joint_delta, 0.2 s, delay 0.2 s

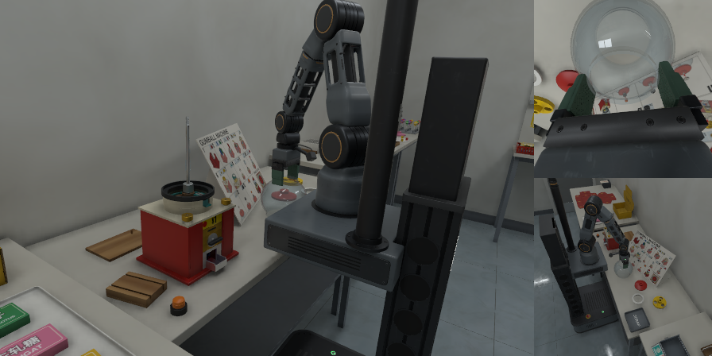R joints 28 10 142 0 29 -27, 305 -132 134, -1 0 -100, 3 100 0, 88. Torso joints 475. Base. Camera -221 855 464, 50 -82 -29, -85 -53 5

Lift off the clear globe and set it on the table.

R500502500500498500506 B500500500
